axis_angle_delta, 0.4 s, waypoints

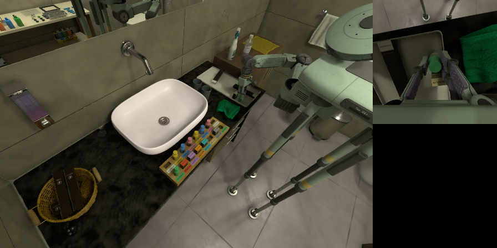R 502 -15 60, -21 -1 -98, -4 100 0, 27. Base. Camera 38 905 864, 46 -42 -78, -60 -80 7

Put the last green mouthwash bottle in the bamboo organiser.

position: -0.1 0.7 3.0; rotation: -0.35 -0.38 -0.86 0.4; gripper: 2.3
base: 0.0 0.0 0.0
